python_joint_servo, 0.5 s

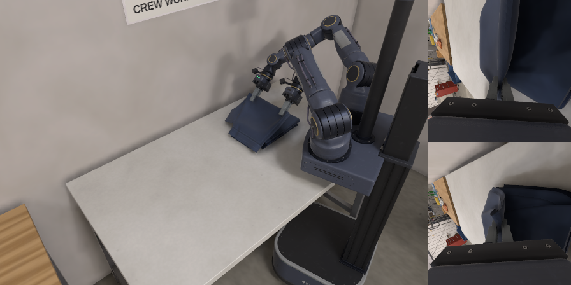R joints 38 60 41 90 -14 35 6, 545 -123 108, 15 70 -70, -14 -68 -72, 8. L joints -47 80 14 75 -52 93 75, 359 -81 108, 15 71 -69, -14 -68 -72, 8. Torso joints 584. Base. Camera -156 1162 983, 47 -63 -62, -82 -57 -5
right.servo_j([0.667, 1.054, 0.708, 1.570, -0.247, 0.617, 0.100])
right.gripper.move(0.008)
left.servo_j([-0.812, 1.401, 0.253, 1.306, -0.900, 1.615, 1.310])
left.gripper.move(0.008)
torso.move(0.584)
base.move(0.000, 0.000, 0.000)

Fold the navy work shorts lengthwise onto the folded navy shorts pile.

right.servo_j([0.821, 1.131, 0.769, 1.547, -0.231, 0.667, -0.051])
right.gripper.move(0.004)
left.servo_j([-0.886, 1.563, 0.257, 1.088, -0.895, 1.728, 1.287])
left.gripper.move(0.005)
